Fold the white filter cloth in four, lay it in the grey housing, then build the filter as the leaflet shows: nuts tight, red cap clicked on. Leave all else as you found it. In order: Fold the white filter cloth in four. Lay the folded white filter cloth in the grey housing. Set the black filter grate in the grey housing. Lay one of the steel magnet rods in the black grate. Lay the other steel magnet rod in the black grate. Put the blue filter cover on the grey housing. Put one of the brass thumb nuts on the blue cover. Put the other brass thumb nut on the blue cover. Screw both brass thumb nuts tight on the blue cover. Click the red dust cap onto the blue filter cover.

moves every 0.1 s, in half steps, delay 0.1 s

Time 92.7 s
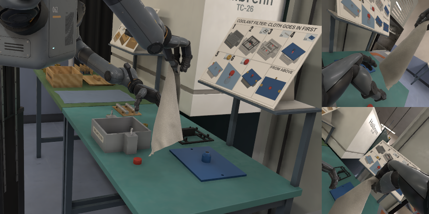C516 R521544525528591531562458567000t515542623i524551625m506551625r487547621e452472425 L501592558503550414400499497076t517500623i528407625m506407624r483407621e403546646

hold
hold
hold
hold
hold
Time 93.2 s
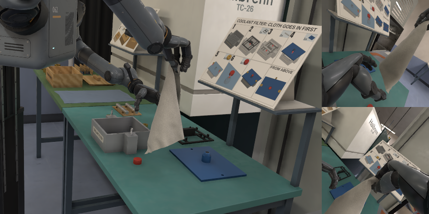C516 R521544525528591531562458567000t515542623i524551625m506551625r487547621e452472425 L501592558503550414400499497076t517500623i528407625m506407624r483407621e403546646

hold
hold
hold
hold
hold
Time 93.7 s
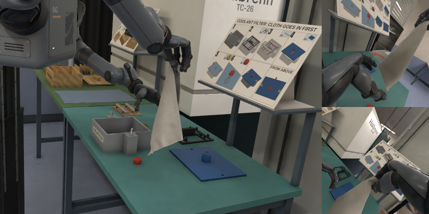C516 R521544525528591531562458567000t515542623i524551625m506551625r487547621e452472425 L501592558503550414400499497076t517500623i528407625m506407624r483407621e403546646

hold
hold
hold
hold
hold
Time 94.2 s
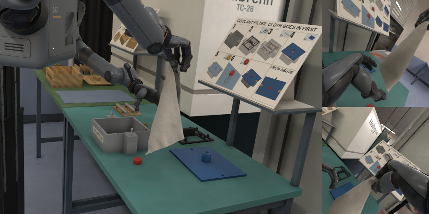C516 R521544525528591531562458567000t515542623i524551625m506551625r487547621e452472425 L501592558503550414400499497076t517500623i528407625m506407624r483407621e403546646

hold
hold
hold
hold
hold
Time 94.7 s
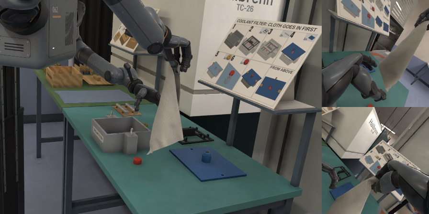C516 R521544525528591531562458567000t515542623i524551625m506551625r487547621e452472425 L501592558503550414400499497076t517500623i528407625m506407624r483407621e403546646

hold
R500500500500490498500
R500500500500478498500
R502502498500468500500
R504502496500464500500
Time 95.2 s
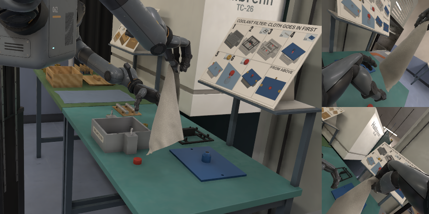C516 R520544526526591533556458571000t515542623i524551625m506551625r487547621e452478421 L500592558503550413400499497076t517500623i528407625m506407624r483407621e403546646

R504502494500462500500
R502500498500462500500
R502500502502462500500
R502500502502462500500
R502500500500462500500
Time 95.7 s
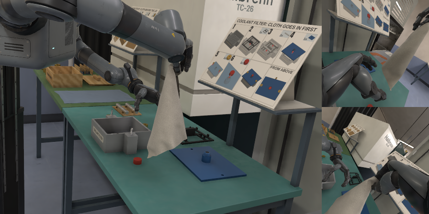C516 R521544525512591541525458587000t514542623i524550625m506552625r487547621e456502418 L501592558503550414400499497076t517500623i528407625m506407624r483407621e403546646

R504500500500462500500
R504500500500462502500
R502500500500462502500
R502500502498462500500
R502498502498462500500
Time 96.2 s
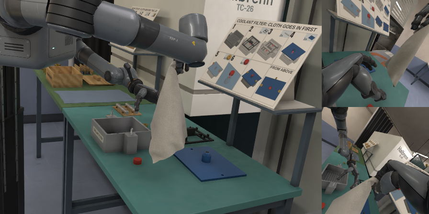C516 R521544525497590543493457590000t514542623i524550625m506552625r487547621e464506425 L501592558503550414400499497076t517500623i528407625m506407624r483407621e403546646

R502498500500462500500
R502500500500462500500
R502502502498462500500
R502500502498462500500
R502498502498462500500
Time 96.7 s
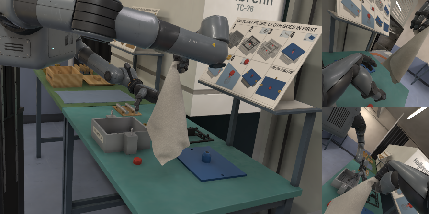C516 R521544525483591539462458582000t514542623i524549625m506552625r487547621e474508438 L501592558503550414400499497076t517500623i528407625m506407624r483407621e403546646

R502498502500462500500
R502500502500462500500
R502500502498464500500
R502498502498470500500
R500500502498478500500
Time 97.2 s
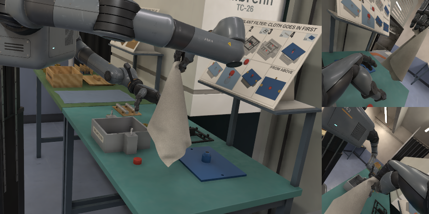C516 R521544525471591531436457564000t514542623i524549625m506552625r487547621e481508454 L501592558503550414400499497076t517500623i528407625m506407624r483407621e403546646

R500500500498488500500
hold
hold
hold
hold
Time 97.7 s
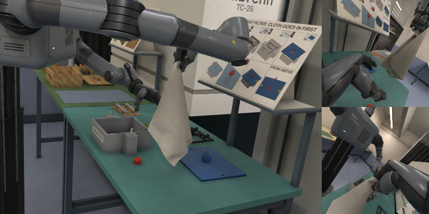C516 R521544525468591528432458560000t514542623i524549625m506552625r487547621e482508457 L501592558503550414400499497076t517500623i528407625m506407624r483407621e403546646

hold
hold
hold
hold
R500500500502498500500
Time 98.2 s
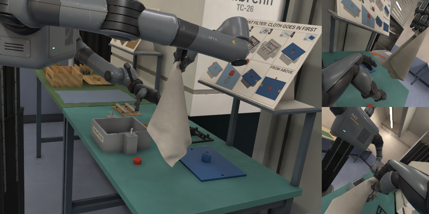C516 R521544525468591528432458560000t514542623i524549625m506552625r487547621e482508457 L501592558503550414400499497076t517500623i528407625m506407624r483407621e403546646

hold
hold
hold
hold
hold
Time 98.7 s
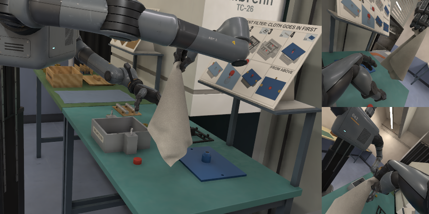C516 R521544525468590528431457559000t514542623i524549625m506552625r487547621e482508457 L501592558503550414400499497076t517500623i528407625m506407624r483407621e403546646

hold
hold
hold
hold
hold
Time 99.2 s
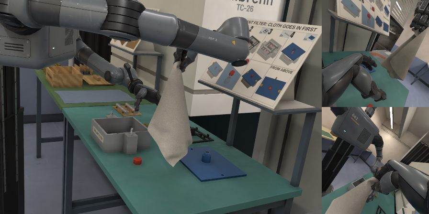C516 R521544525468590528431457559000t514542623i524549625m506552625r487547621e482508457 L501592558503550414400499497076t517500623i528407625m506407624r483407621e403546646

hold
hold
hold
hold
hold
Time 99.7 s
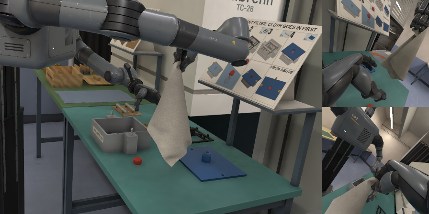C516 R521544525468590528431457559000t514542623i524549625m506552625r487547621e482508457 L501592558503550414400499497076t517500623i528407625m506407624r483407621e403546646

hold
hold
hold
hold
hold
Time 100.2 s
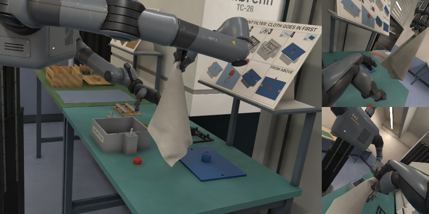C516 R521544525468590528431457559000t514542623i524549625m506552625r487547621e482508457 L501592558503550414400499497076t517500623i528407625m506407624r483407621e403546646

hold
hold
hold
hold
hold
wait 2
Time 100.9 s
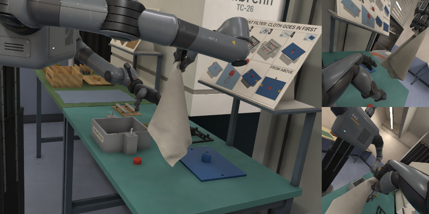C516 R521544525468590528431457559000t514542623i524549625m506552625r487547621e482508457 L501592558503550414400499497076t517500623i528407625m506407624r483407621e403546646

hold
hold
hold
hold
hold
hold
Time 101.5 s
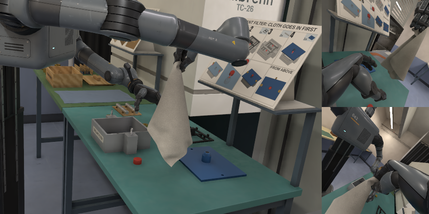C516 R521544525468590528431457559000t514542623i524549625m506552625r487547621e482508457 L501592558503550414400499497076t517500623i528407625m506407624r483407621e403546646

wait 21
R484498495498490500500
R469498488498480500500
R459500485500474500500
R455500486500470500500
R461500487498474500500
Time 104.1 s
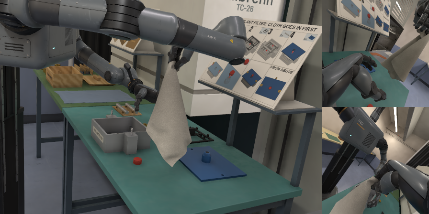C516 R514544523465591523423458548000t514543623i524549625m506552625r487547621e481507455 L501592558503550414400499497076t517500623i528407625m506407624r483407621e403546646

R469498488498480502500
R481498493500488502500
R494500498
hold
hold
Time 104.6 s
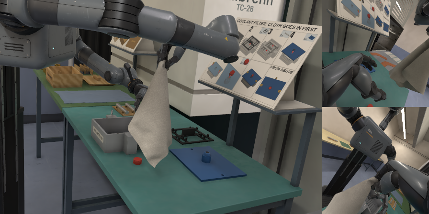C516 R509544521462591518418458538000t514543623i524549625m506552625r487547621e481506454 L501592558503550414400499497076t517500623i528407625m506407624r483407621e403546646

hold
hold
hold
hold
hold
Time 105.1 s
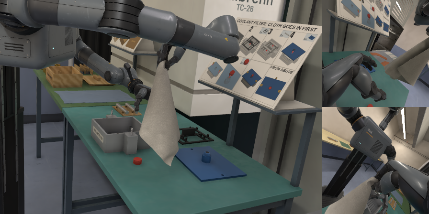C516 R509544521462591518418458538000t514543623i524549625m506552625r487547621e481507454 L501592558503550414400499497076t517500623i528407625m506407624r483407621e403546646

hold
hold
hold
hold
hold
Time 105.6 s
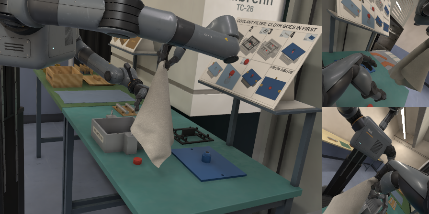C516 R509544521462591518418458538000t514543623i524549625m506552625r487547621e481507454 L501592558503550414400499497076t517500623i528407625m506407624r483407621e403546646

hold
hold
hold
hold
hold
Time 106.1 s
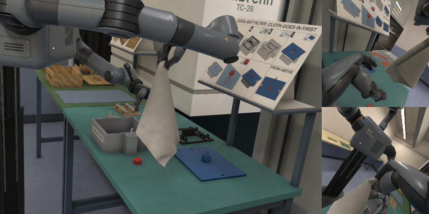C516 R509544521462591518418458538000t514543623i524549625m506552625r487547621e481507454 L501592558503550414400499497076t517500623i528407625m506407624r483407621e403546646

hold
hold
hold
hold
hold
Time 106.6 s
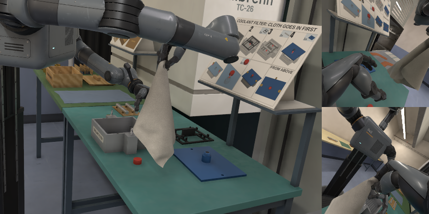C516 R509544521462591518418458538000t514543623i524549625m506552625r487547621e481507454 L501592558503550414400499497076t517500623i528407625m506407624r483407621e403546646

hold
hold
hold
hold
hold
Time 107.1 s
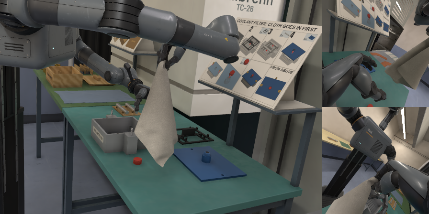C516 R509544521462591518418458538000t514543623i524549625m506552625r487547621e481507454 L501592558503550414400499497076t517500623i528407625m506407624r483407621e403546646

hold
hold
hold
hold
hold
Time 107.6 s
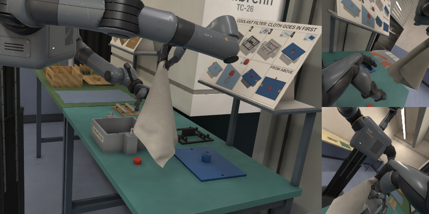C516 R509544521462591518418458538000t514543623i524549625m506552625r487547621e481507454 L501592558503550414400499497076t517500623i528407625m506407624r483407621e403546646

hold
hold
hold
hold
hold
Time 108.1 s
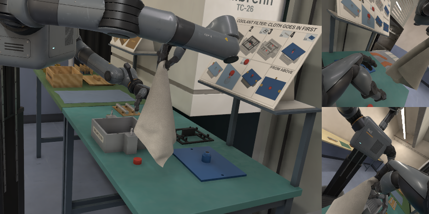C516 R509544521462591518418458538000t514543623i524549625m506552625r487547621e481507454 L501592558503550414400499497076t517500623i528407625m506407624r483407621e403546646

hold
hold
hold
hold
hold
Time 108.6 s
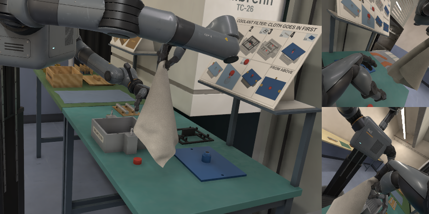C516 R509544521462591518418458538000t514543623i524549625m506552625r487547621e481507454 L501592558503550414400499497076t517500623i528407625m506407624r483407621e403546646

hold
hold
hold
hold
hold
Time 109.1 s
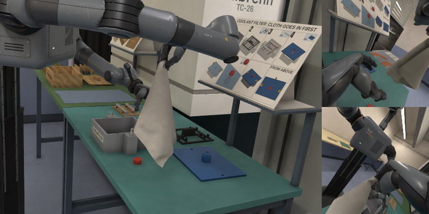C516 R509544521462591518418458538000t514543623i524549625m506552625r487547621e481507454 L501592558503550414400499497076t517500623i528407625m506407624r483407621e403546646

hold
hold
hold
hold
hold
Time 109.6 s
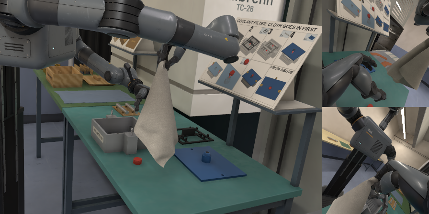C516 R509544521462591518418458538000t514543623i524549625m506552625r487547621e481507454 L501592558503550414400499497076t517500623i528407625m506407624r483407621e403546646

hold
hold
hold
hold
hold
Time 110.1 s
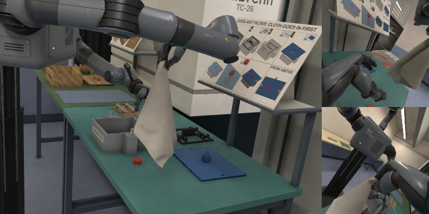C516 R509544521462591518418458538000t514543623i524549625m506552625r487547621e481507454 L501592558503550414400499497076t517500623i528407625m506407624r483407621e403546646

hold
hold
hold
hold
hold
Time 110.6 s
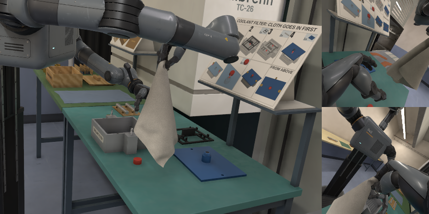C516 R509544521462591518418458538000t514543623i524549625m506552625r487547621e481507454 L501592558503550414400499497076t517500623i528407625m506407624r483407621e403546646

hold
hold
hold
hold
hold
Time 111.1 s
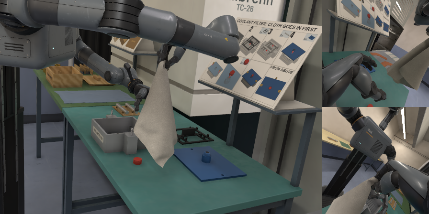C516 R509544521462591518418458538000t514543623i524549625m506552625r487547621e481507454 L501592558503550414400499497076t517500623i528407625m506407624r483407621e403546646

hold
hold
hold
hold
hold
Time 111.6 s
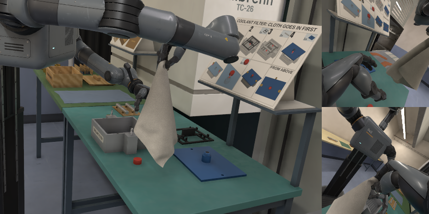C516 R509544521462591518418458538000t514543623i524549625m506552625r487547621e481507454 L501592558503550414400499497076t517500623i528407625m506407624r483407621e403546646

hold
hold
hold
hold
hold
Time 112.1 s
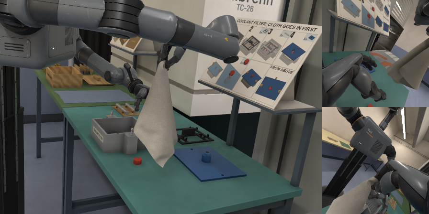C516 R509544521462591518418458538000t514543623i524549625m506552625r487547621e481507454 L501592558503550414400499497076t517500623i528407625m506407624r483407621e403546646

hold
hold
hold
hold
hold
L507488493498508498500t500496500i500502500m500503500r500503500
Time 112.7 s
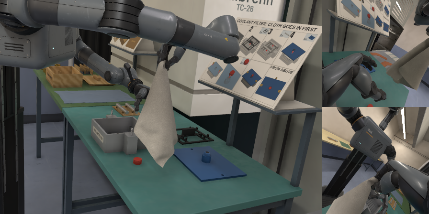C516 R509544521462591518418458538000t514543623i524549625m506552625r487547621e481507454 L501592558503550414400499497076t517500623i528407625m506407624r483407621e403546646

L517478487496516498500t500491500i499508500m500509500r501509500
L524470480496524500500t500487500i499511500m500512500r501512500
L528466478496528500500t500488500i499511500m500512500r501512500
L527468482496526500500t500489500i499511500m500512500r501512500
L523472488496520500500t500490500i499512500m500512500r501512500e612398501
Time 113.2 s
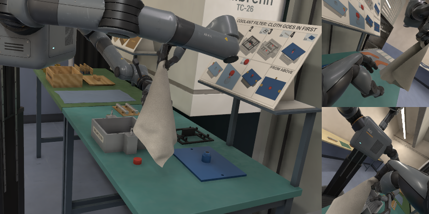C516 R509544521462591518418458539000t514543623i524549625m506552625r487547621e481506454 L506584553485547413402500518047t517485624i526421625m506422624r485422621e432524655

L521472492498518500500t500491500i499512500m500511500r501510500e583428489
L521470486496522500500t500491500i499506500m500505500r500505500e569452484
L520468480496526502500t500498500i500504500m500503500r500503500e565468481
Re502496500 L518470474496530502500t500497500
L516470471496530502500t500496499i500504499m500502500
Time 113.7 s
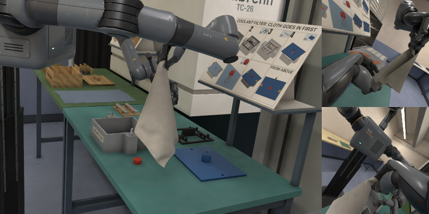C516 R509544521462591518418458538000t514543623i524549625m506552625r487547621e481507454 L511577550468544416406501535027t517476624i525432625m506432624r486432621e448512652

L511472467496530502500t500499500i500501500m500501500
L509474467496530502500t500499500i500499500
L507474467496530502500
L508476469496528504500i500499500
L506480473496522502500
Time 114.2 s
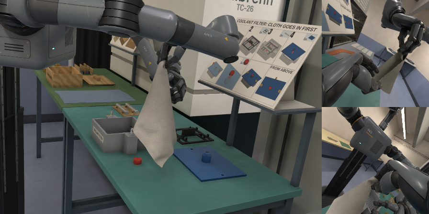C516 R509544521462591518418458538000t514543623i524549625m506552625r487547621e481506454 L513570542445540427420500560024t517473623i525433625m506433624r486433621e463510645

L504484480498516502500
L501492490498510502500
hold
hold
hold
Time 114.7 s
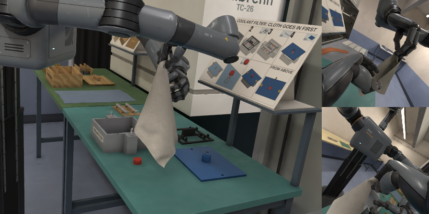C516 R509544521462591518418458538000t514543623i524549625m506552625r487547621e481506454 L513567538437537432427500568024t517473623i525433625m506433624r486433621e469510640

hold
hold
hold
hold
hold
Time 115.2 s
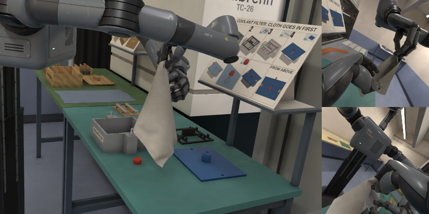C516 R509544521462591518418458538000t514543623i524549625m506552625r487547621e481506454 L513567538437537432427500568024t517473623i525433625m506433624r486433621e469510640

hold
hold
hold
hold
hold
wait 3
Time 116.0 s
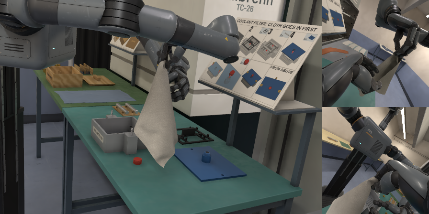C516 R509544521462591518418458538000t514543623i524549625m506552625r487547621e481506454 L513567538437537432427500568024t517473623i525433625m506433624r486433621e469510640

hold
hold
hold
hold
hold
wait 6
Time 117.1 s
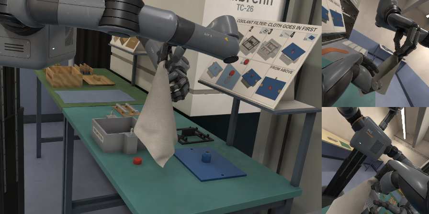C516 R509544521462591518418458538000t514543623i524549625m506552625r487547621e481506454 L513567538437537432427500568024t517473623i525433625m506433624r486433621e469510640

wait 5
L491488487
L482478475
L479476468
L481478467
L481484467
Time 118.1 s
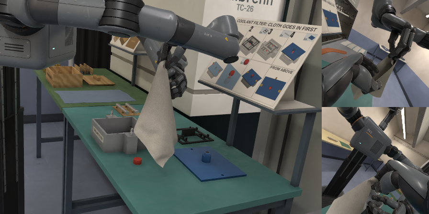C516 R509544521462591518418458538000t514543623i524549625m506552625r487547621e481506454 L509563532437537432427500568024t517473623i525433625m506433624r486433621e469509640

L481492467
L480496472
L476498478
L470498480
L473500484
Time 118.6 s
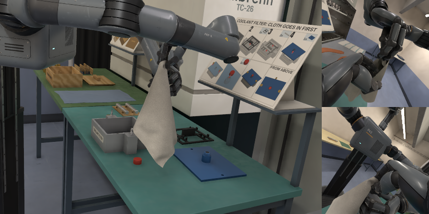C516 R509544521462591518418458538000t514543623i524549625m506552625r487547621e481506454 L503561525437537432427500568024t517473623i525433625m506433624r486433621e469510640

L483500491
hold
L500500500
hold
hold
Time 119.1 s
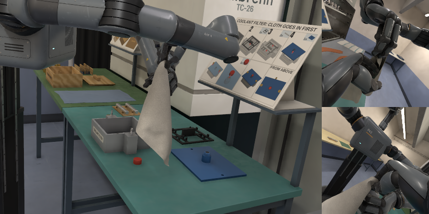C516 R509544521462591518418458538000t514543623i524549625m506552625r487547621e481506454 L501561524437537432427500568024t517473623i525433625m506433624r486433621e469510640

hold
hold
hold
hold
hold
